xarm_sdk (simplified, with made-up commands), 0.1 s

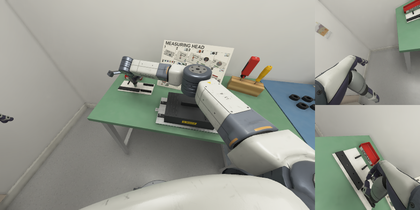R 722 -6 52, -1 -16 -99, 100 -6 0, 0, tips 17 36 107, 19 55 108, 7 43 71, -10 41 63, -22 40 56. L 395 455 188, 0 1 -100, -98 -20 0, 96, tips 15 12 123, 23 -106 124, 7 -106 126, -10 -41 66, -22 -39 59. Base. Head -13 49. Camera 126 -17 508, 64 -15 -76, -23 -97 0
right.set_servo_cartesian([721.7, -6.1, 52.2, 179.9, 9.2, 86.6])
right.set_gripper_position(0)
right.move_thumb(17.1, 35.7, 106.7)
right.move_index(18.7, 54.5, 107.9)
right.move_middle(6.7, 43.2, 70.5)
right.move_ring(-10.2, 40.8, 62.5)
right.move_little(-21.7, 40.1, 56.2)
left.set_servo_cartesian([395.3, 455.2, 188.0, -180.0, 0.5, -78.2])
left.set_gripper_position(850)
left.move_thumb(14.8, 12.1, 123.0)
left.move_index(23.4, -106.2, 124.1)
left.move_middle(6.7, -106.1, 125.6)
left.move_ring(-9.6, -40.7, 66.2)
left.move_little(-21.6, -39.2, 59.3)
base.move(0.0, 0.0, 0.0)
head.move(-13.1, 49.1)

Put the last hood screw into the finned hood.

right.set_servo_cartesian([709.4, -23.7, 83.1, 179.8, 8.7, 86.1])
right.move_thumb(17.2, 37.3, 106.0)
right.move_index(18.8, 53.1, 106.9)
right.move_middle(6.7, 43.1, 71.2)
right.move_ring(-10.3, 41.0, 62.4)
right.move_little(-21.4, 40.1, 56.0)
left.set_servo_cartesian([394.9, 455.0, 188.4, -180.0, 0.5, -78.2])
left.move_thumb(14.9, 12.2, 123.2)
left.move_index(23.4, -106.1, 124.2)
left.move_middle(6.7, -106.3, 125.6)
left.move_ring(-9.6, -40.7, 66.3)
left.move_little(-21.5, -39.2, 59.3)
base.move(0.1, 0.2, 0.0)
